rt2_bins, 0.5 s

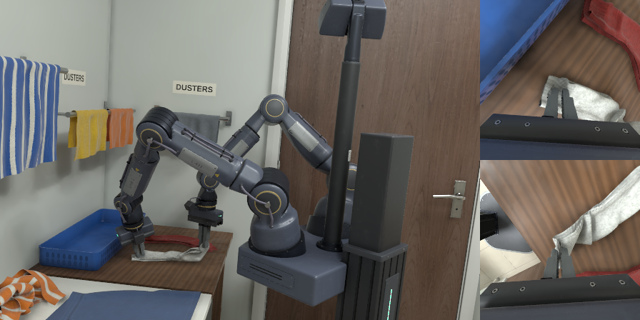R 376 133 64, 0 0 -100, 97 25 0, 5. L 518 286 21, 22 -38 -90, -32 -90 31, 6. Base. Camera -678 1130 552, 67 -73 -13, -73 -68 8

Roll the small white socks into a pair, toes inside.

0 115 116 109 128 128 137 255 131 127 128 126 128 137 236 128 128 128
